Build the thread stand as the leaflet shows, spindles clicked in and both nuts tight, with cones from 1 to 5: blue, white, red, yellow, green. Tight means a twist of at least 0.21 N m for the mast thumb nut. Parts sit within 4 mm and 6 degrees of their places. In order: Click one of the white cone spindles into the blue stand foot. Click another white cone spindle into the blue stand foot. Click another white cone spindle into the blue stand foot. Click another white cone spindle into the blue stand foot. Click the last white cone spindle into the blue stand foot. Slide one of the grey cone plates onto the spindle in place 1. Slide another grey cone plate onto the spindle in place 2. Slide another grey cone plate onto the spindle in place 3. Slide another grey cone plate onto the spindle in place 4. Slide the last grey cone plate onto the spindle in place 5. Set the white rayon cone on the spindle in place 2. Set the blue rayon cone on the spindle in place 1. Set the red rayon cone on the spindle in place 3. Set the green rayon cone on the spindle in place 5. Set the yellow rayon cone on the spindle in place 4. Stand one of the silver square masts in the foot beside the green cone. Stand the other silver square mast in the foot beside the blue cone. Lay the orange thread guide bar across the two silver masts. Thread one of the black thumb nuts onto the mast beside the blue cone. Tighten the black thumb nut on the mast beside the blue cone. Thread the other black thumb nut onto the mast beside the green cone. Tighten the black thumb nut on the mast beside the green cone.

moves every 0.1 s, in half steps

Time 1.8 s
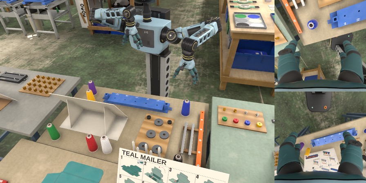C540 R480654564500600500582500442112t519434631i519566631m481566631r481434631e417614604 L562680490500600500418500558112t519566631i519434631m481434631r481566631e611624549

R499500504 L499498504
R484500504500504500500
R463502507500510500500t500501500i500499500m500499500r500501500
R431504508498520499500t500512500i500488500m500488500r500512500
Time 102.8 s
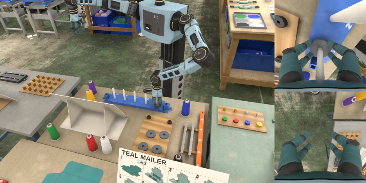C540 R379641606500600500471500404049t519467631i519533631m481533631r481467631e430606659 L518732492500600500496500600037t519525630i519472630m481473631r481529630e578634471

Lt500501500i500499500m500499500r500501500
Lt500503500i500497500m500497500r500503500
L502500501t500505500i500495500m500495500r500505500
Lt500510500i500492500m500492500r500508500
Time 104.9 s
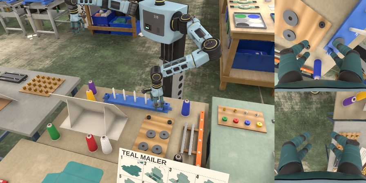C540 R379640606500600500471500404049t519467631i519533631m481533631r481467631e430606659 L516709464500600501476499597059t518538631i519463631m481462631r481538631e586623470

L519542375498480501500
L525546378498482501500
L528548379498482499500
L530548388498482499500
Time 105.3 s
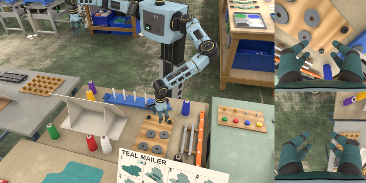C540 R379640606500600500471500404049t519467631i519533631m481533631r481467631e430606659 L520717443501600501465499594059t518538631i519463631m481462631r481538631e583626470

L532548399496482501500
L527548424496486501500
L520546449
L511540474498496499500
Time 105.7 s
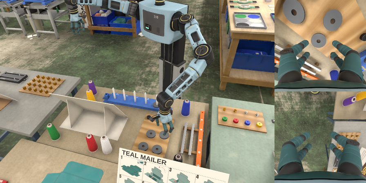C540 R379640605500600500471500404049t519467631i519533631m481533631r481467631e430606659 L524725430500600501458499591059t518538631i519463631m481462631r481538631e577630469

L505530489
L502520499
L501508502
hold
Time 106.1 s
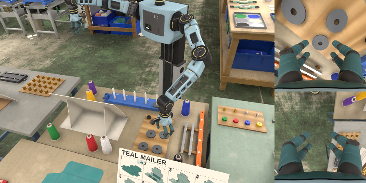C540 R379640606500600500471500404049t519467631i519533631m481533631r481467631e430606659 L524728429500600500457500591059t518538631i519463631m481462631r481538631e575633470

hold
hold
L501512502
L501524502
L501538502
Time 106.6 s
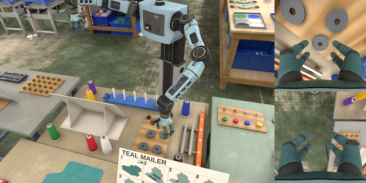C540 R379640606500600500471500404049t519467631i519533631m481533631r481467631e430606659 L524730429500600500458500591059t518538631i519463631m481462631r481538631e574633470

L502542501498500501500
L500538500
L502530501t500495500i500505500m500505500r500495500
hold
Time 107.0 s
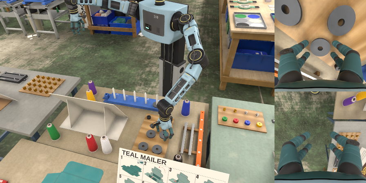C540 R379640605500600500471500404049t519467631i519533631m481533631r481467631e430606659 L524737429500600500458500591058t518537631i519463631m481462631r481537631e571637471

L503506503500502500500t500495500m500505500r500495500
Lt500495500i500505500m500505500r500495500
L502502501500500500500t500495500i500505500m500505500r500495500
Lt500495500i500505500m500505500r500495500
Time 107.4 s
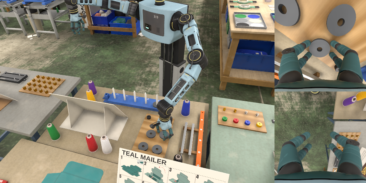C540 R379641606500600500471500404049t519467631i519533631m481533631r481467631e430606659 L524737430500600500458500591048t518533631i519469631m481468631r481534631e571638471

Lt500495500i500505500m500505500r500495500
Lt500494500i500506500m500505500r500495500
Lt500494500m500505500r500495500
Lt500499500i500501500m500501500r500494500
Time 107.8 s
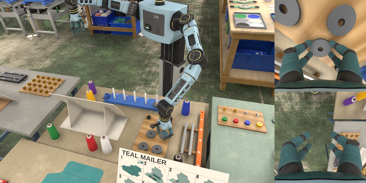C540 R379641606500600500471500404049t519467631i519533631m481533631r481467631e430606659 L524737430500600500458500591041t518530632i519472632m481472631r481531631e571638471

Lr500494499
Lt500496499i500505499m500505499r500496499
Lt500491498i500513497m500512497r500489498
Lt500487496i500519494m500519494r500483495
L504500501t500486496i500521493m500521494r500481495
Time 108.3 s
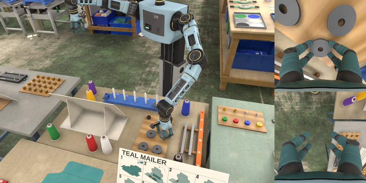C540 R379641606500600500471500404049t519467631i519533631m481533631r481467631e430606659 L524737430500600500458500591038t518528631i519474631m481473631r481528631e571638471

L504488501i500520494
L503474503m500519495
L498456516e519468491
L491446533
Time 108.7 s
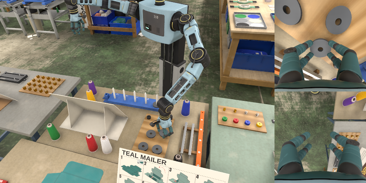C540 R379640605500600500471500404049t519467631i519533631m481533631r481467631e430606659 L523733431500600499458500591037t518528631i519474631m481473631r481528631e573635470

L481442561
L473446586
L464450604
L459452613
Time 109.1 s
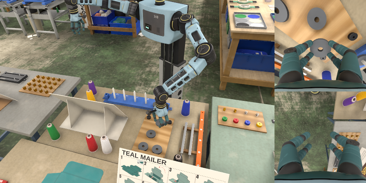C540 R379640606500600500471500404049t519467631i519533631m481533631r481467631e430606659 L518724445500600499458501591037t518528631i519474631m481473631r481528631e579629469

L458452617
L458450617
L457450619
L456448619
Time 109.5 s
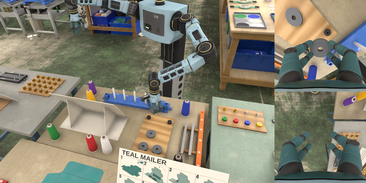C540 R379640606500600500471500404049t519467631i519533631m481533631r481467631e430606659 L511715465500600499458501591037t518528631i519474631m481473631r481528631e580627469

L457448619
L458450617e458494493
L460454618
L463460612
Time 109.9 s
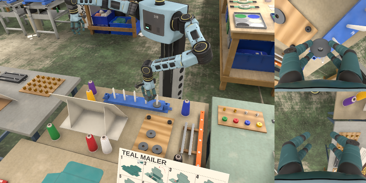C540 R379641606500600500471500404049t519467631i519533631m481533631r481467631e430606659 L503707485500600499458501591037t518528631i519474631m481473631r481528631e575626468

L471474598
L479490577
L489506547502500499500
L496514524
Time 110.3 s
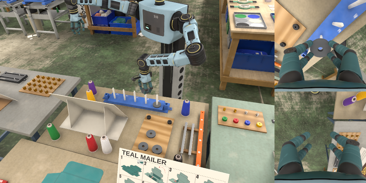C540 R379641606500600500471500404049t519467631i519533631m481533631r481467631e430606659 L499705497500600499458501591037t518528631i519474631m481473631r481528631e567627468

L502514509
L503508503
hold
hold
L502502499
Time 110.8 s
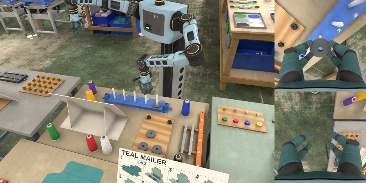C540 R379641606500600500471500404049t519467631i519533631m481533631r481467631e430606659 L499707498500600500458500591037t518528631i519474631m481473631r481528631e566628468

L501508498
L501516498
L501524498
L502538499
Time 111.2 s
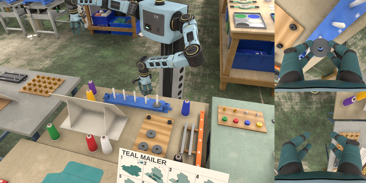C540 R379641606500600500471500404049t519467631i519533631m481533631r481467631e430606659 L499710498501600500458500591037t518528631i519474631m481473631r481528631e565629468

L502552499
L502570501
L502580501
L502582501
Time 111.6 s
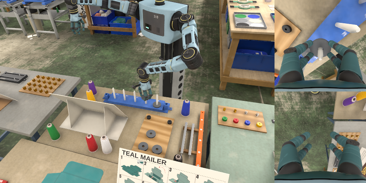C540 R379640606500600500471500404049t519467631i519533631m481533631r481467631e430606659 L499722498501600500458500591037t518528631i519474631m481473631r481528631e563634470

L502576501
L502558501
L502540501t500491498i500515496m500515496r500486497
Lt500497499i500505499m500505499r500495499
